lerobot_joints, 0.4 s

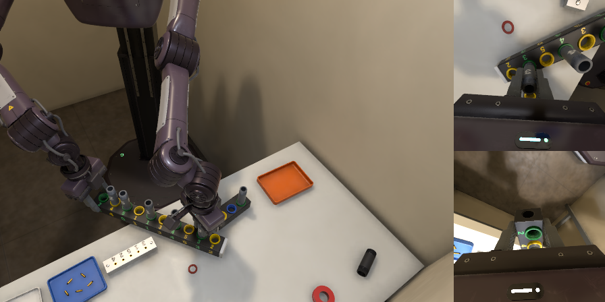R joints 62 14 -81 61 -65 -17 58, 550 -1 31, 8 23 -97, -94 33 0, 45. L joints 64 -5 28 20 73 -61 51, 645 286 78, 0 0 -100, -76 -65 0, 20. Torso joints 817. Camera 1006 301 820, -64 5 -77, -1 100 7
{"right_j1.pos": 62.5, "right_j2.pos": 13.8, "right_j3.pos": -80.9, "right_j4.pos": 61.3, "right_j5.pos": -64.7, "right_j6.pos": -17.2, "right_j7.pos": 57.6, "right_grip.pos": 41, "left_j1.pos": 64.5, "left_j2.pos": -5.0, "left_j3.pos": 28.5, "left_j4.pos": 19.7, "left_j5.pos": 72.6, "left_j6.pos": -60.9, "left_j7.pos": 51.3, "left_grip.pos": 19, "t1.pos": 817.1}

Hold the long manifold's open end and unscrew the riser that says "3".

{"right_j1.pos": 62.5, "right_j2.pos": 13.7, "right_j3.pos": -80.8, "right_j4.pos": 61.3, "right_j5.pos": -64.9, "right_j6.pos": -17.3, "right_j7.pos": 57.9, "right_grip.pos": 32, "left_j1.pos": 65.7, "left_j2.pos": -4.8, "left_j3.pos": 31.4, "left_j4.pos": 18.0, "left_j5.pos": 72.9, "left_j6.pos": -58.2, "left_j7.pos": 68.0, "left_grip.pos": 28, "t1.pos": 817.0}
